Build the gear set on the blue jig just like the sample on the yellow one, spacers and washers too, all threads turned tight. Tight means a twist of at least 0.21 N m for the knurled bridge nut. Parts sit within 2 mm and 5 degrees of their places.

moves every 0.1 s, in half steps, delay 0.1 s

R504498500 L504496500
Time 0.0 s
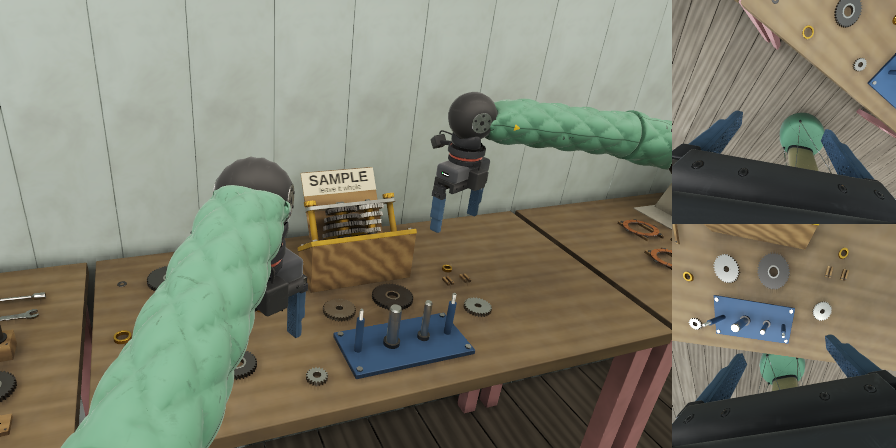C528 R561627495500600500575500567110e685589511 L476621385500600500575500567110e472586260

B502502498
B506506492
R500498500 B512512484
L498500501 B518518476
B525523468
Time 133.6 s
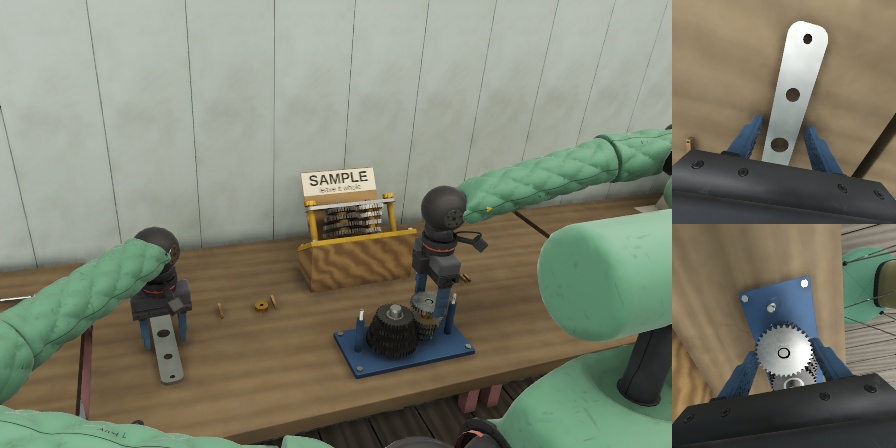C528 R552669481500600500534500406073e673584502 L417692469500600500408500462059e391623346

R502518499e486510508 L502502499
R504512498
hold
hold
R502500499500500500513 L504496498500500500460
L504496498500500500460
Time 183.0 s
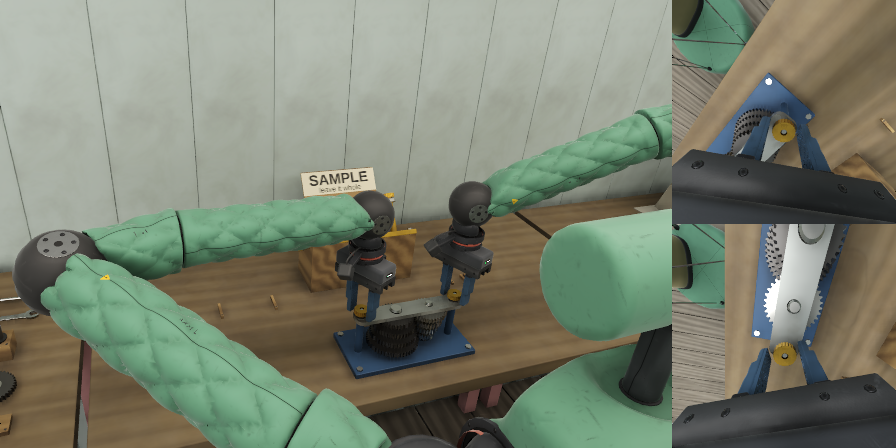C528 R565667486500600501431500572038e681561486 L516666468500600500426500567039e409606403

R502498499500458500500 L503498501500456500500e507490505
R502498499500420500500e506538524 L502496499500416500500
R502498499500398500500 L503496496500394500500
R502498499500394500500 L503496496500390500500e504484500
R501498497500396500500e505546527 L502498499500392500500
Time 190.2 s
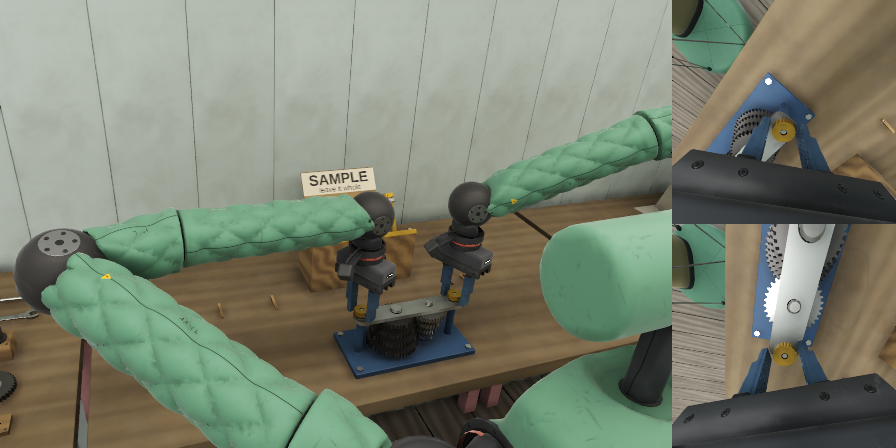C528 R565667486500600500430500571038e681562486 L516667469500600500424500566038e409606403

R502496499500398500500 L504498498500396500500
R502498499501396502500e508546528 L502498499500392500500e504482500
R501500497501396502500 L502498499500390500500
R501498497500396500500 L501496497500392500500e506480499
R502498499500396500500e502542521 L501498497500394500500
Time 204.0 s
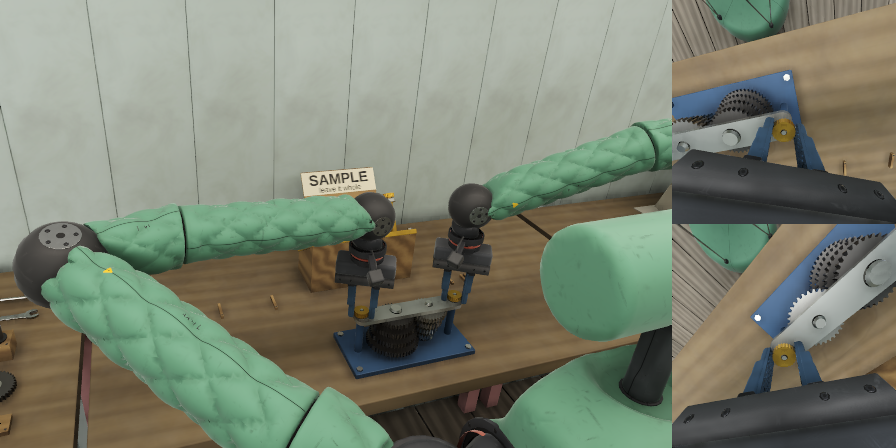C528 R565668486500600500406500533029e684569490 L516667468500600500404500526030e409605403

R503496501500506500500
hold
hold
hold
R503496501500544500500e488484495 L502498499500546500500e500508504
R503496501500582500500 L502498499500582500500
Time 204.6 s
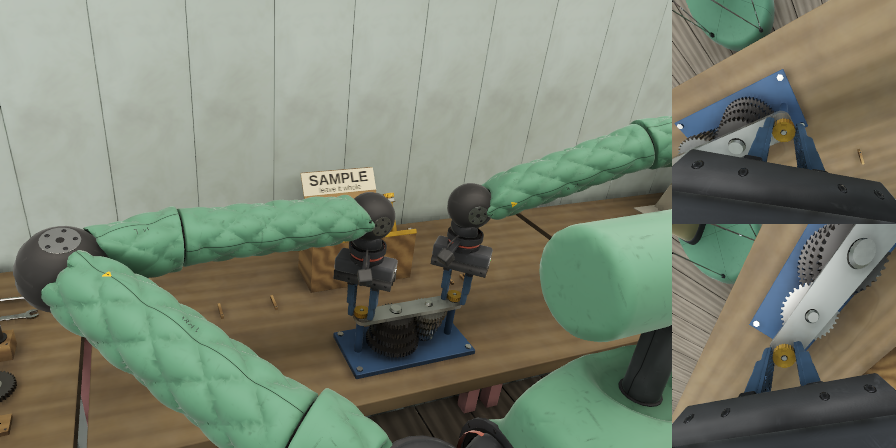C528 R565668486500600500409500542029e683568490 L516667468500600500406500535029e409605403

R504496498500566500500 L503498496500562500500
R503496496502530499500 L503498496500528500500
hold
hold
hold
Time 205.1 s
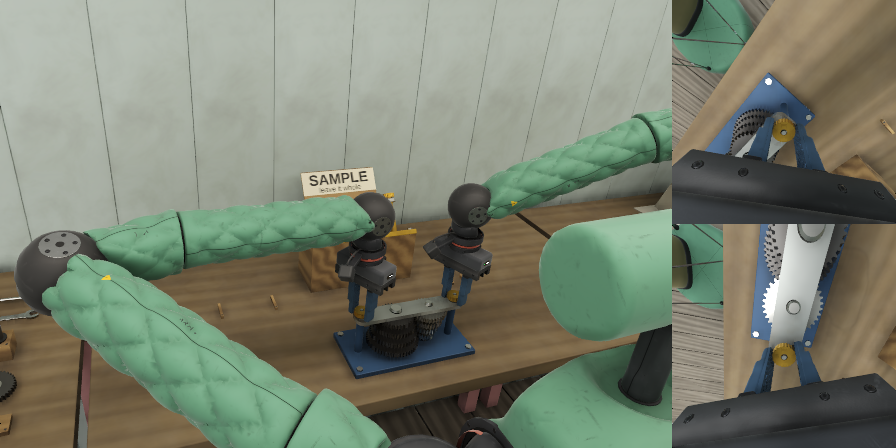C528 R565668486500600500431500572029e682564488 L516667469500600500425500566029e409607403

R503496496500500500510
R503496496500500500509
hold
hold
R502498499500476500500
R502498499500434500500e502534521
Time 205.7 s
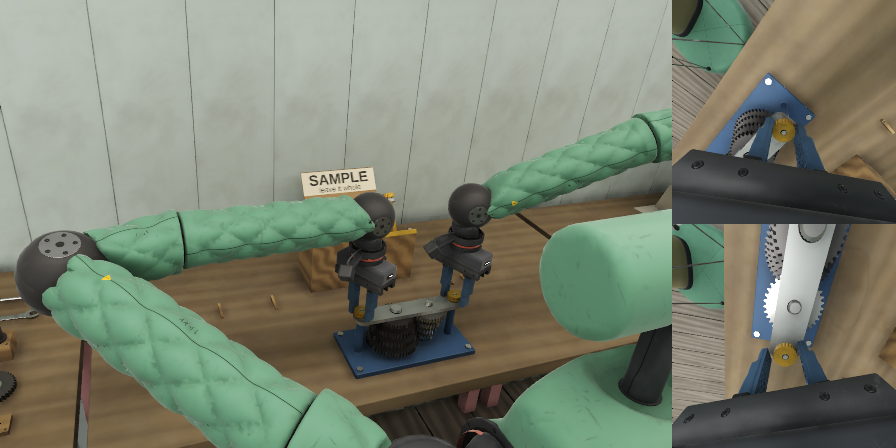C528 R565668486500600500430500571038e682565488 L516667469500600500425500566029e409607404

R502498499500402500500
R502498499500394500500e506548528
R502498499500414500500
R502498499500456500500
hold
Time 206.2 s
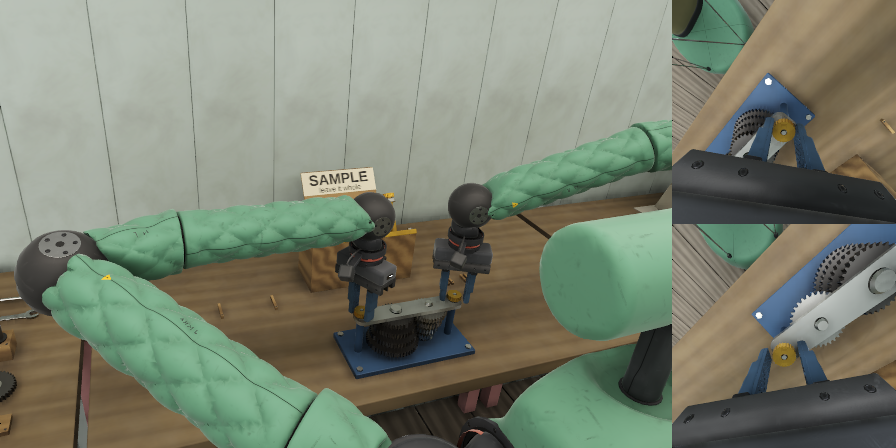C528 R565668486500600500400500502038e685573492 L516667469500600500425500566029e409607403

hold
R501498497500500500462
hold
hold
hold
hold
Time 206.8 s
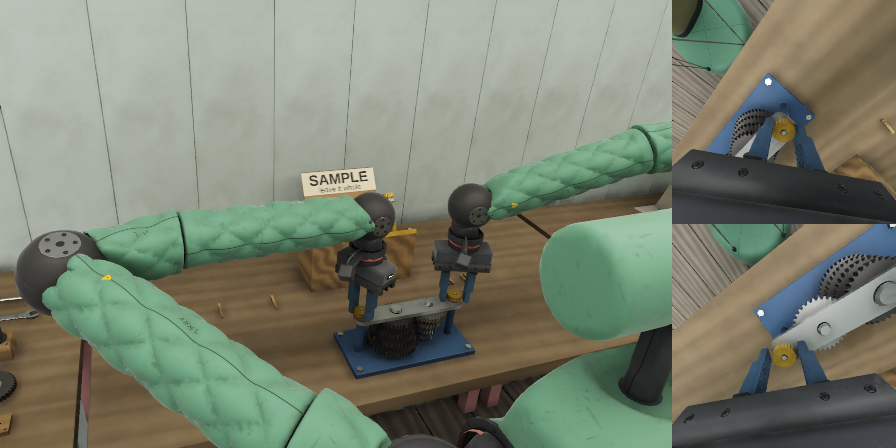C528 R565668486501600500400501500038e685573492 L516667469500600500425500566029e409607404

hold
hold
hold
R502496499500524500500
R502496499500566500500e486480491
R502496499500574500500
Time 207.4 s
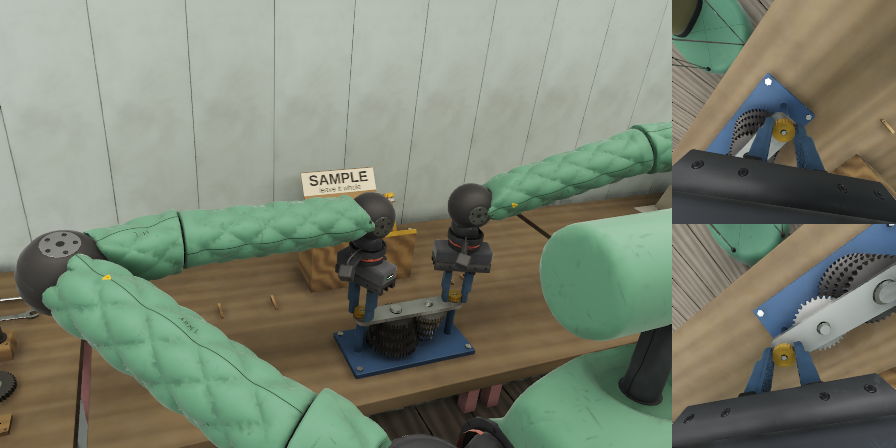C528 R565668486500600500401500512029e684571491 L516667469500600500425500566029e409607403

R501496497500544500500
R502496499500514500500
hold
hold
hold
R502496499500544500500e486484496
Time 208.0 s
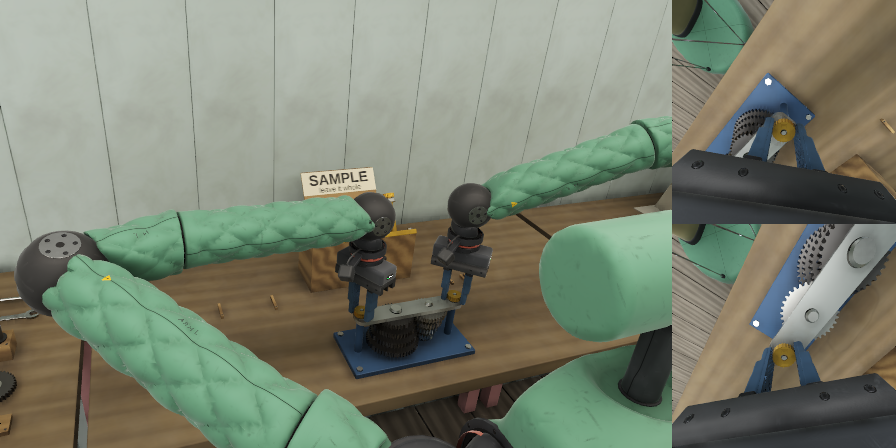C528 R565668486500600500408500539028e684569490 L516667469500600500425500566029e409607403

R502496499500582500500
R503496496502566499500
R504496498502530499500
hold
hold
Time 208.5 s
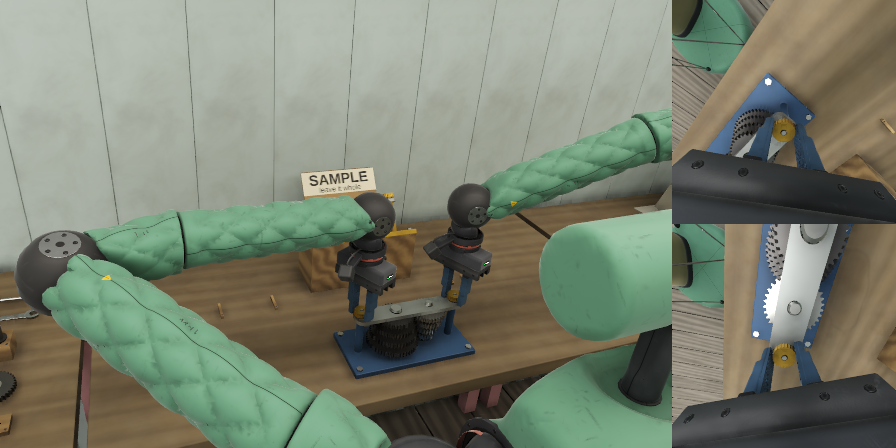C528 R565668486500600500431500572029e682564488 L516667469500600500425500566029e409607404

hold
R504496498500500500521 L504498498500502500521
hold
hold
hold
hold
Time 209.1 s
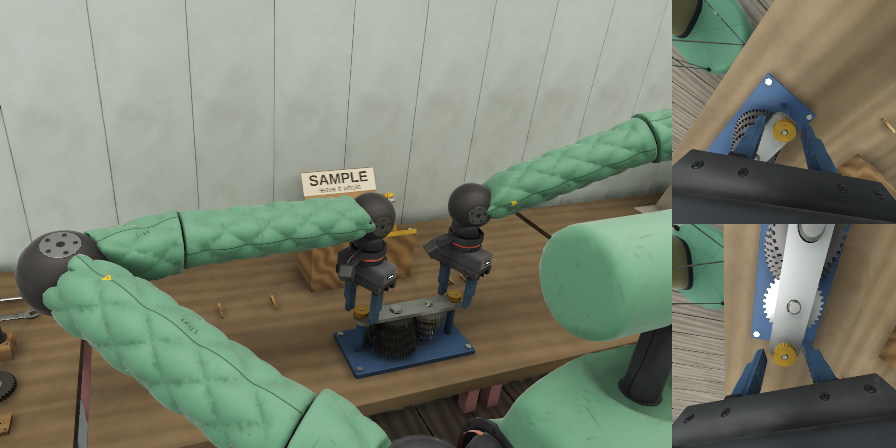C528 R565668486500600500431500572050e682564487 L516667468500600500426500567050e409607404

hold
R502488499 L499486498
R504470498 L498468496
R516444500 L488444490500496500500e493478479
R534420504 L474422480500490500500e491470462
R555410509 L455408472500486500500e479474439
